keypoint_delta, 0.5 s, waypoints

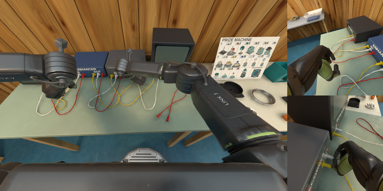R -37 483 488, -22 85 49, 97 26 -1, 0, tips 17 37 107, 20 54 109, 6 45 63, -10 43 56, -22 42 51. L -339 346 288, -8 91 40, 98 0 19, 7, tips 18 -31 107, 18 -63 108, 6 -43 74, -10 -40 66, -22 -39 60. Base. Head 0 54. Camera 1325, 0 81 59, 100 0 0

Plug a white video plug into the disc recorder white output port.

R501500495494499499503501499t501508496i500490494m500500501r500500500l500500501 L500500500496499499504499501t500499501i499500500m501499500r500499499l500500500 B500500500 E499500
